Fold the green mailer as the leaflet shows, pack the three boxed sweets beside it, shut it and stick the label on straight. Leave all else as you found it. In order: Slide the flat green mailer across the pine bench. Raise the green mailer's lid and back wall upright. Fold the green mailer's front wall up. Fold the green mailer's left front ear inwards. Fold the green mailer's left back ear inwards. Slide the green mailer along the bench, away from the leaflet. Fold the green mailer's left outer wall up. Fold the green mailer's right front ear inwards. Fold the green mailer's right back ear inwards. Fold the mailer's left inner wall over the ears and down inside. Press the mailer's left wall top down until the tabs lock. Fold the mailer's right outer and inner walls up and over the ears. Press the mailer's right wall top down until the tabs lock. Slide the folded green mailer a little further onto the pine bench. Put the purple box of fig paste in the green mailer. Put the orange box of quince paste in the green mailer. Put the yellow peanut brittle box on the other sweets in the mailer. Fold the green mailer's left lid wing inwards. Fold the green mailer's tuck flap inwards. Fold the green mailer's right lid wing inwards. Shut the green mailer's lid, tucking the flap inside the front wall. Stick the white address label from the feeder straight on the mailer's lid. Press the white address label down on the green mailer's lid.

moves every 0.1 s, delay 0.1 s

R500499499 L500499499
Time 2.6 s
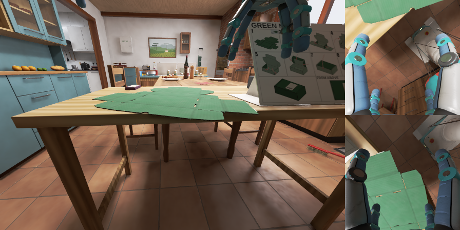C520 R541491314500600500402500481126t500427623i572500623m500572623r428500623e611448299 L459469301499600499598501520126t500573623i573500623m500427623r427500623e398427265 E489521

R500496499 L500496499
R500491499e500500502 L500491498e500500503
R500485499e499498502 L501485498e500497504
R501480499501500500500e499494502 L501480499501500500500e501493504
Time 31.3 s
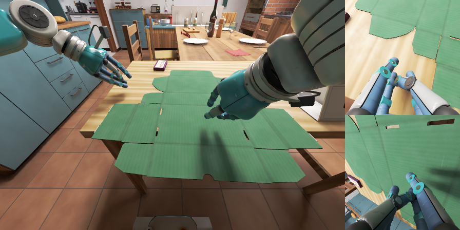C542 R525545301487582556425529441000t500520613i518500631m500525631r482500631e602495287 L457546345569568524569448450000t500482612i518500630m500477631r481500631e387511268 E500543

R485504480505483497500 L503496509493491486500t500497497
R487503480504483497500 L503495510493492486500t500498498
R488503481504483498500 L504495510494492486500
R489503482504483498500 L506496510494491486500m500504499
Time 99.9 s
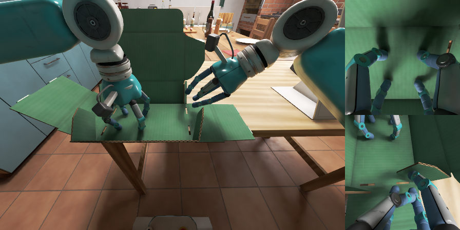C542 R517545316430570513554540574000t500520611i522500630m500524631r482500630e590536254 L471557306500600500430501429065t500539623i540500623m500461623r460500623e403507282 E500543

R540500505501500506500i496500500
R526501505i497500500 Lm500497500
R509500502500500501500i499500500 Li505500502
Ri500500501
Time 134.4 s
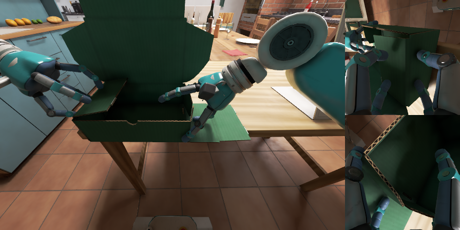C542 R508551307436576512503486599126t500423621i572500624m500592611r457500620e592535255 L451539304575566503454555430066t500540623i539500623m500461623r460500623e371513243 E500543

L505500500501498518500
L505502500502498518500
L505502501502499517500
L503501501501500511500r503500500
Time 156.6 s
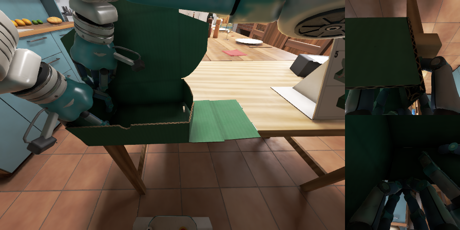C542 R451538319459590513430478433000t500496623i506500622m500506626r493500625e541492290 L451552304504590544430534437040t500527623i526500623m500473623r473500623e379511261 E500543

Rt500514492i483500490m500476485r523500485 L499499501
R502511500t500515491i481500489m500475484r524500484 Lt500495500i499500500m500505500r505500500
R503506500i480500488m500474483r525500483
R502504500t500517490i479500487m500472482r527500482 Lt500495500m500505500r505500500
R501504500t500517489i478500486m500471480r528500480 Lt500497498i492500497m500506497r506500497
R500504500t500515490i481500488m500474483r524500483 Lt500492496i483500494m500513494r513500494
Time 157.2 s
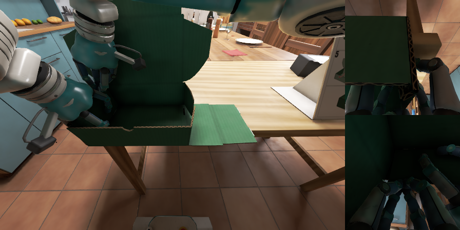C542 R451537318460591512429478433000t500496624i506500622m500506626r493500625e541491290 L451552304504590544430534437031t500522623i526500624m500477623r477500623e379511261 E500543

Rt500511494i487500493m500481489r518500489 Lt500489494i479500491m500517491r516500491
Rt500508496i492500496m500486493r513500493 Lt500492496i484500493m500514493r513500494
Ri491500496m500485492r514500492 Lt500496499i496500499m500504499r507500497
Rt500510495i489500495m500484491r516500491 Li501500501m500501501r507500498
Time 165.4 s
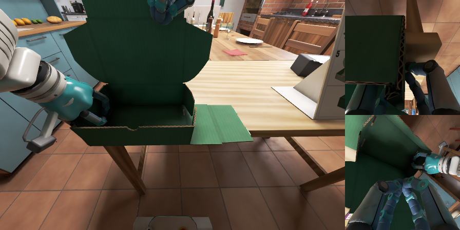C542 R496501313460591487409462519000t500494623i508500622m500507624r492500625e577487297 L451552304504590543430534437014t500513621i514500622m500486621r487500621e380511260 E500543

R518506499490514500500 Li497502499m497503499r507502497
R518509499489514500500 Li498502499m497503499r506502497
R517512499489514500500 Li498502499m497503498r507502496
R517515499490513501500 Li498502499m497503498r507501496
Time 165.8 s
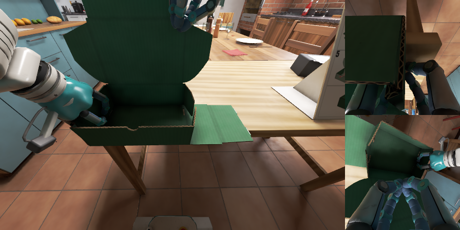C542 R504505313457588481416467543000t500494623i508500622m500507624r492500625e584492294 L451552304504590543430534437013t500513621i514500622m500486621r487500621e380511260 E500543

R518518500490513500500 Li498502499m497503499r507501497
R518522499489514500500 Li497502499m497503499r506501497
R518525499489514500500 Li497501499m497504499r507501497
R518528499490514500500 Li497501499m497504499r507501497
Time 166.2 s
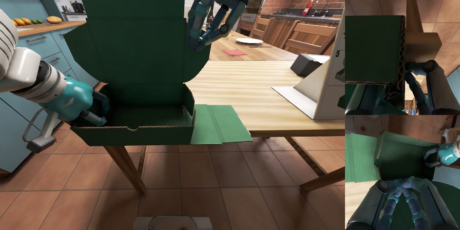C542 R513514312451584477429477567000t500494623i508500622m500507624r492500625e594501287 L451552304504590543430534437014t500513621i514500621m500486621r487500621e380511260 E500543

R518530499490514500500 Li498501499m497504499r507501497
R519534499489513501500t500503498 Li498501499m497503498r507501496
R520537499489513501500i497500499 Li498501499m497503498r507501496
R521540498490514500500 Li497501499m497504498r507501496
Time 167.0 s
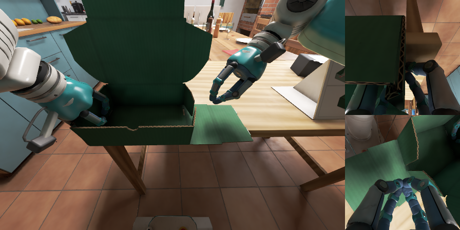C542 R529544312441576473459500591000t500494623i508500622m500507624r492500625e605516271 L450552304504590543430534437013t500513621i514500622m500486621r487500621e379511260 E500543

R500499499 Lt499498499i497501499m497504498r507501497
R500499499t500501499i502500500m500498498r502500498 Li497501499m497504498r507501497
Rt500489498i509500500m500508500r491500501 Li497501499m497503498r507501497
Rt500488499 Li498501499m497503498r507501496
Rt500475506i516500505m500516505r492500500 Li498501499m497504498r507501496
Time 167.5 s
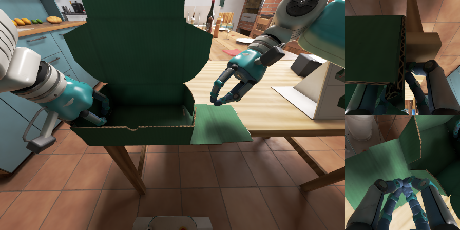C542 R529544312441577474459500591003t500492622i510500622m500508624r491500624e605516271 L451552304504590543430534437013t500513621i514500622m500486621r487500621e380511260 E500543

Rt500476505i516500505m500516505r492500500 Li498501499m497504499r507501497
Rt500475503i516500504m500516504r492500500 Li497501499m497504499r506501497
Rt500475500i516500503m500516503r492500500 Li497501499m497504499r506501497
Rt500475498i516500502m500516502r491500500 Li497501499m497504498r507501497
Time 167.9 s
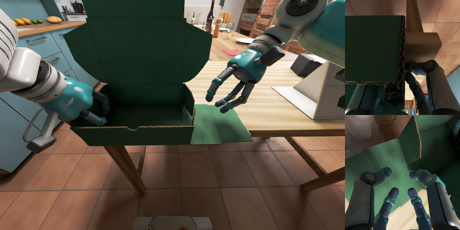C542 R529544312441577474459500591048t500464627i527500627m500525628r481500625e605516271 L451552304504590543430534437013t500513621i514500622m500486621r487500621e380511260 E500543

Rt500475496i516500501m500516501r491500500 Li497501499m497504498r507501497
Rt500476494i516500500m500516500r490500501 Li497501499m497504498r507501497
Rt500477491i516500499m500516499r490500501 Li498501498m497504498r507501496
Rt500478489i516500498m500516498r490500500 Li498501498m497504498r507501496
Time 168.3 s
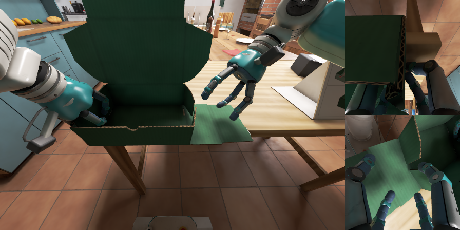C542 R529544312441577474459500591097t500433624i546500629m500543630r471500625e605516271 L451552304504590543430534437013t500513621i514500622m500487621r487500621e380511260 E500543

Rt500482489i516500497m500516497r490500500 Li498501499m497504498r507501496
Rt500490493i509500498m500509498r495500499 Li498501499m497503498r506501497
R494502500t500494496i509500497m500509497r495500499 Lt500499500i499500500m499501500r503500499
R486508500500499500500t500497498i508500497m500509497r495500499 Lt500501500i501500500m500499500r499500500
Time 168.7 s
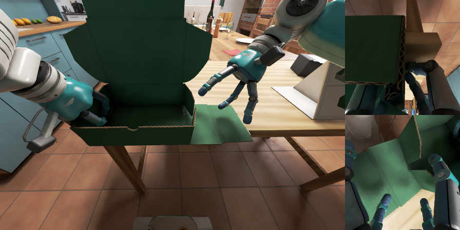C542 R529544312441577473459500591126t500410612i563500627m500560628r460500625e605516271 L451552304504590543430534437013t500513621i514500621m500486621r487500621e380511260 E500543

R481508499i508500497m500509497r494500499 Lt500502500i502500500m500498500r498500500
R479504498500499500500t500497498m500509497r493500500 Lt500503500i503500500m500497500r497500500
R479501496501501500500t500497498m500508497r493500500 Lm500498500r498500500
R480500493502505500500t500497498m500508496r493500499
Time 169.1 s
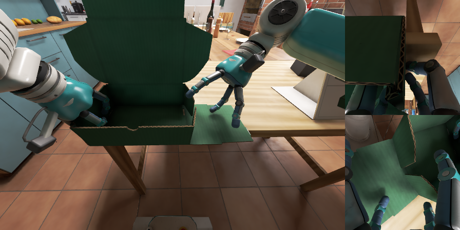C542 R520547311442577473458500591126t500406609i572500624m500571624r454500624e599518273 L451552304504590543430534437018t500516621i517500621m500484621r484500621e380511260 E500543

R482499491503510501500t500497498m500508496r495500499
R484499490505513502500t500497498m500508496
R485500491505515502500t500497497m500508495r497500499
R486500492505515502500t500496496m500506496r496500499 Lr502500499
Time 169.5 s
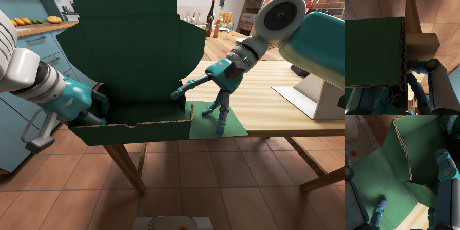C542 R513548309438577488474494597126t500402607i572500623m500583618r449500623e600523268 L450552304503590543431533436020t500517621i518500621m500483621r482500621e379510260 E500543

R487500494505515502500m500503498r495500499
R488500494505515502500t500500499m500503498r494500499 Lr503500499
R491502495504511501500t500500499m500503498 Lt500499499
R496504496t500501501m500503498r498500501 Lr503500499
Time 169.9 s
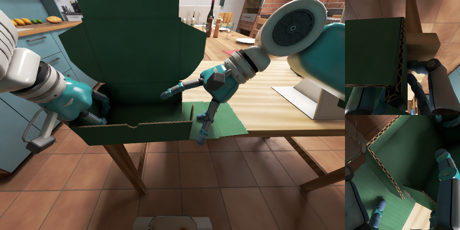C542 R509548307436576506496488599126t500399604i572500623m500588615r446500622e599527263 L450552304503590543431533436020t500517621i518500621m500483621r482500621e379511260 E500543

R499507497t500501501m500503498r499500501
R499509498 Lr504500499
R498510498t500501500m500503498
R498509498m500503498 Lt500499500
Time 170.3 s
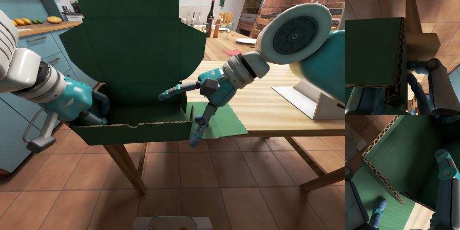C542 R508549307437576511499485599126t500401605i572500623m500592613r449500622e599528262 L450552304503590544431533436020t500517621i518500621m500483621r482500621e379511261 E500543

R498508498499500502500
Rm500503498 Lr505500499
R498507498r495500501 Lr505500498
Rm500503498r494500501
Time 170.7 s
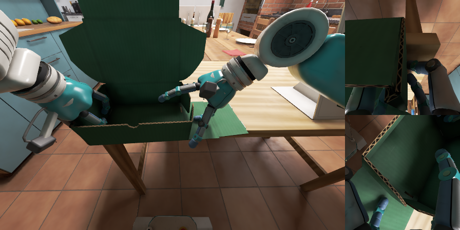C542 R508550307437577511500485599126t500402606i572500623m500595610r454500622e599529261 L450552304503590544431533436020t500517621i518500621m500483621r483500622e379511261 E500543

Rm500503497
Rr502500502 Lr505500498
Li499500499
Rm500502498r500500501
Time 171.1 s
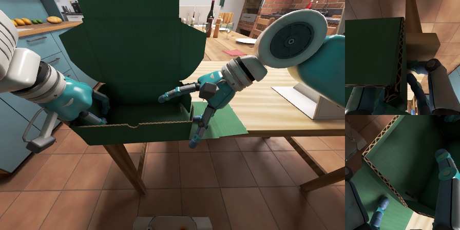C542 R508551307437577511500485599126t500402606i572500623m500597608r458500622e599529261 L450552304503590544431533436020t500517621i518500621m500483621r483500621e379511260 E500543

Rm500501499
hold
hold
Rr496500501 Li498500500r506500497
Rr497500501
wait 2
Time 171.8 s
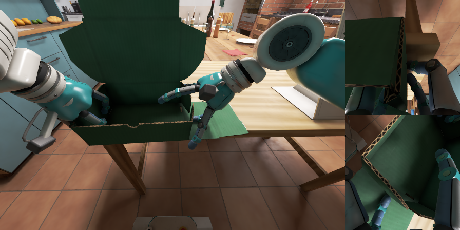C542 R508551307436576511500486599126t500402606i572500623m500598606r461500622e599529261 L450552304503590543431533436020t500517621i518500621m500483621r483500621e379511260 E500543

R502499500499499501500
R505496503498498502500
R505496506496498503500
R503496506494497503500
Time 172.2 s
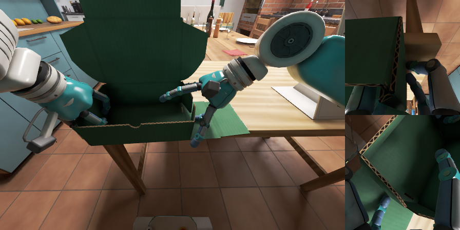C542 R509550308434575507498489599126t500402606i572500623m500598606r458500622e599528261 L450552304504590543430534436019t500516621i518500622m500483621r485500620e379511260 E500543

R502496506494496504500
R500497505494496504500 Li498500499
R496498502495497504500 Lt500501500r503500499
R492499500496499504500
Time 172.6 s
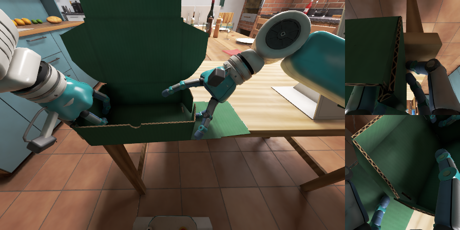C542 R509549310430572497493497600126t500402606i572500623m500598606r458500622e598527264 L451552304504590543430534437019t500516621i518500622m500483621r485500620e380511260 E500543

R493502499
R497504499 Lr502500499
R499505499
R499505499
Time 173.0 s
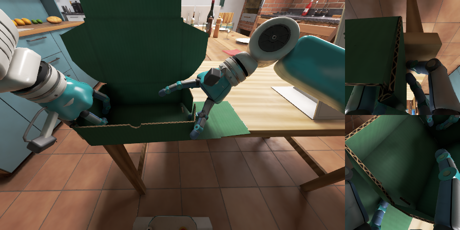C542 R506550310428570495493499600126t500402606i572500623m500598606r462500622e596527264 L451552304504590544430534437020t500517621i518500621m500483621r485500621e379511261 E500543

R500504499 Lr502500499
Rr497500501
Lr501500499
R499503499
Li498500498
R500501499499500498500
R501500500500500495500r497500501 Lr501500500
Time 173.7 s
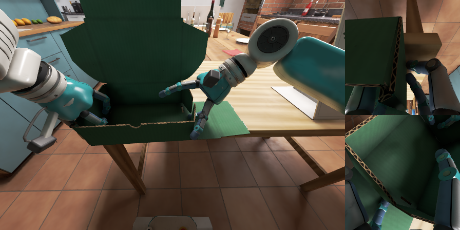C542 R507551310429570495493499600126t500402606i572500623m500598606r464500622e596527264 L451552304504590544430534437020t500517621i518500621m500483621r484500620e379511261 E500543

R501499500500500493500r497500500 Li498500499
R501498499500500492500
hold
R500498499
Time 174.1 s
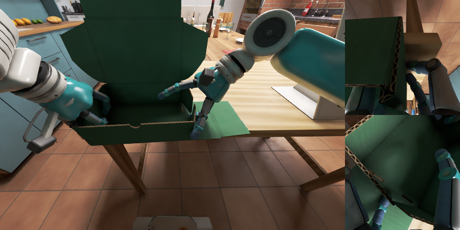C542 R507551310437577495493500600126t500402606i572500623m500598606r462500622e595525267 L451552304504590543430534437020t500517621i518500621m500483621r484500621e380511260 E500543

Li497500500
Lr501500500
Rt500502502m500498501r492500501
Rt500511510m500492507r491500501
Rm500492507r491500501
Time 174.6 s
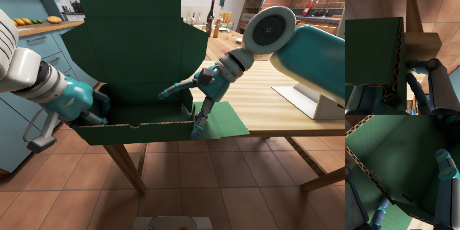C542 R507551310437578495493500600126t500403607i572500623m500597607r460500622e595525268 L451552304504590544430534437020t500517621i517500621m500483621r484500621e380511260 E500543

Rt500510508m500492506r491500500
Rt500510506m500492506r491500500 Li498500499
Rt500510506r491500500
Rt500510506r491500500 Lr502500499
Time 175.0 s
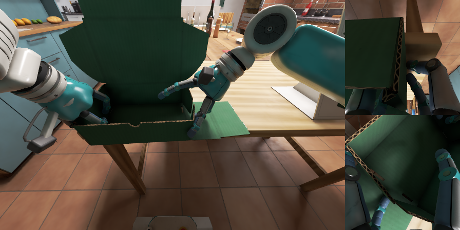C542 R507550310437577495493500600126t500413615i572500623m500592612r457500622e595525268 L450552304504590544430534437020t500517621i517500621m500483621r484500621e380511261 E500543

Rt500511506r491500500
Rt500511506m500495504r491500500
Rt500509505r491500500 Li499500499
hold
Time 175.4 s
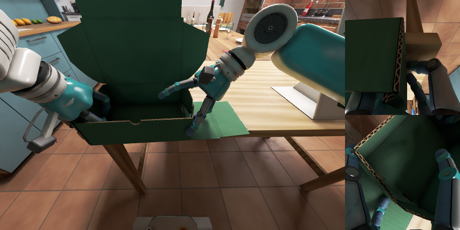C542 R507550310437577495493500600126t500418618i572500623m500591613r456500622e596525268 L450552304504590544430534437020t500517621i517500621m500483621r483500621e379511261 E500543

Lr502500498
hold
Rt500496498m500496503 Lr503500498
Rt500494496m500491506r491500500
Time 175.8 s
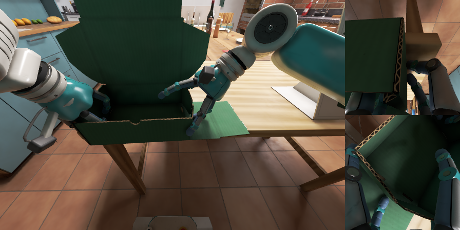C542 R507550310437577495492500600126t500418618i572500623m500591613r455500622e596525268 L450552304504590544430534437020t500517621i517500621m500483621r483500621e379511261 E500543

Rt500493495 Lr503500499
Rt500494495
Rt500498498
Rt500504503 Li499500500r503500499
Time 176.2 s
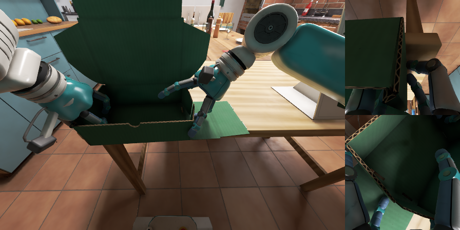C542 R507550310437578496493500600126t500409612i572500623m500588615r455500622e596525268 L450552304504590543430534437020t500517621i517500621m500483621r483500621e379511261 E500543

Rt500506505r491500500
Lr504500499
Rt500508505r492500500
Rt500511507r491500500
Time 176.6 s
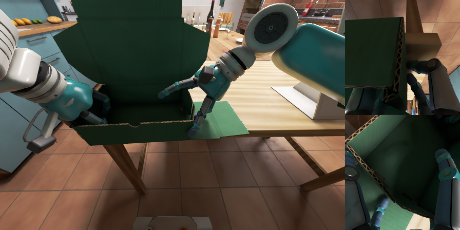C542 R507550310437578496493500600126t500411614i572500623m500588615r455500622e596525268 L450552304504590543430534437020t500517621i517500621m500483621r483500621e379511260 E500543

Rt500513507
Rt500513507
Rt500510505
Rt500506503r491500500 Lt500502502i503500501m500499502r498500501
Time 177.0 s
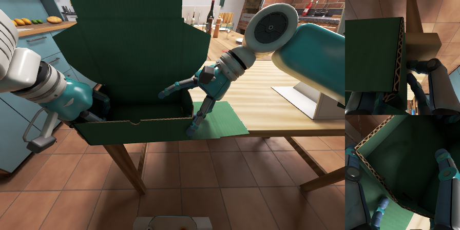C542 R508550310437577495493500600126t500418618i572500623m500587615r455500622e596525268 L450552304504590544430534437020t500517621i518500621m500483621r483500621e379511261 E500543

L501499498500497500500t500499502m500501502r497500502
L501499496500494500500i503500502r496500502
Lt500496500i502500501m500504500
L500499498500498500500t500498499i497500499m500505498r504500499
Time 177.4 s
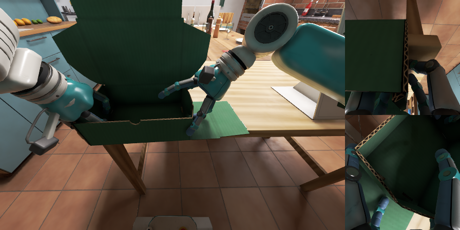C542 R507550310437578495493500600126t500417618i572500623m500587615r455500622e596525268 L451552303502590544434534433021t500518623i521500623m500482624r480500623e381512261 E500543

Lt500488494i483500492m500519490r518500492
Lt500480487i471500482m500530479r529500481
Lt500476484i471500479m500531476r531500478
Li478500484m500525480r528500479
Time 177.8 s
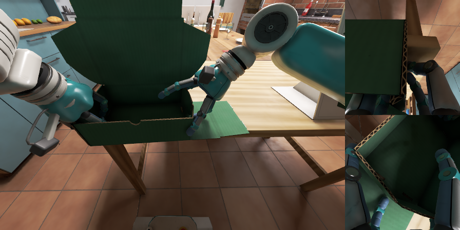C542 R508550310437578495492500600126t500417618i572500623m500587616r455500622e596525268 L450552303501590544435534432010t500513621i511500619m500490620r486500621e381512261 E500543

Lt500480487m500525481
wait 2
Rt500491493m500508494r492500500
Rt500487490r491500500
Rt500488490m500508493
R499502499500500500500t500493494m500505496r491500500
Rt500495496m500504496r491500500
